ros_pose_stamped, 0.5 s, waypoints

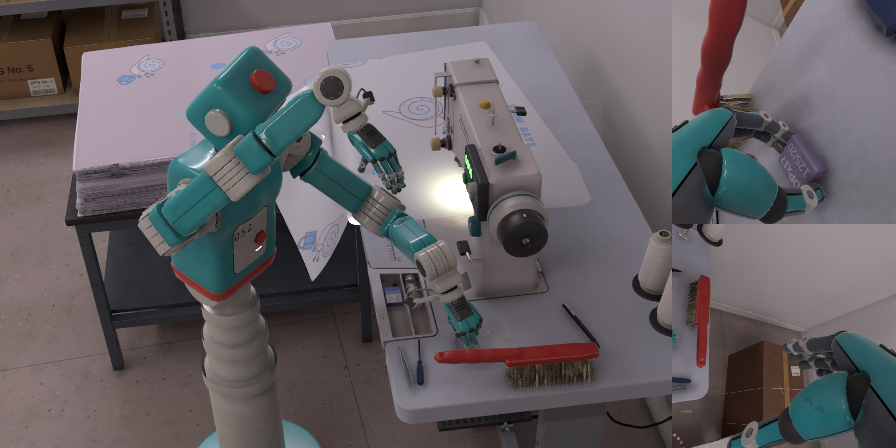R 387 22 1159, 0 0 -100, 100 0 0, 63, tips 10 -8 81, 14 69 82, 3 70 83, -8 70 80, -19 69 68. L 486 123 771, 8 16 -98, -91 42 0, 31, tips 10 -9 82, 15 -50 83, 4 -50 83, -6 -27 37, -14 -27 34. Camera 1215 -1021 2114, -52 59 -62, 77 63 -6
right_pose: {position: {x: 0.3866, y: 0.0218, z: 1.1594}, orientation: {x: 0.707, y: 0.707, z: 0.000, w: 0.002}}
right_gripper: {position: 0.0634}
right_thumb: {thumb_x: 0.0098, thumb_y: -0.0076, thumb_z: 0.0813}
right_index: {index_x: 0.0139, index_y: 0.0694, index_z: 0.0821}
right_middle: {middle_x: 0.0026, middle_y: 0.0698, middle_z: 0.0827}
right_ring: {ring_x: -0.0083, ring_y: 0.0701, ring_z: 0.0803}
right_little: {little_x: -0.0186, little_y: 0.0686, little_z: 0.0676}
left_pose: {position: {x: 0.4856, y: 0.1225, z: 0.7709}, orientation: {x: -0.536, y: 0.840, z: 0.047, w: 0.075}}
left_gripper: {position: 0.0312}
left_thumb: {thumb_x: 0.0096, thumb_y: -0.0090, thumb_z: 0.0822}
left_index: {index_x: 0.0155, index_y: -0.0502, index_z: 0.0827}
left_middle: {middle_x: 0.0037, middle_y: -0.0500, middle_z: 0.0828}
left_ring: {ring_x: -0.0064, ring_y: -0.0273, ring_z: 0.0374}
left_little: {little_x: -0.0141, little_y: -0.0271, little_z: 0.0338}

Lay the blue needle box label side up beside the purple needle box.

right_pose: {position: {x: 0.3867, y: 0.0218, z: 1.1595}, orientation: {x: 0.707, y: 0.707, z: 0.000, w: 0.001}}
left_pose: {position: {x: 0.4797, y: 0.1235, z: 0.7921}, orientation: {x: -0.536, y: 0.840, z: 0.047, w: 0.074}}
left_gripper: {position: 0.0605}
left_thumb: {thumb_x: 0.0097, thumb_y: 0.0049, thumb_z: 0.0821}
left_index: {index_x: 0.0155, index_y: -0.0654, index_z: 0.0826}
left_middle: {middle_x: 0.0042, middle_y: -0.0662, middle_z: 0.0827}
left_ring: {ring_x: -0.0064, ring_y: -0.0258, ring_z: 0.0406}
left_little: {little_x: -0.0137, little_y: -0.0255, little_z: 0.0375}
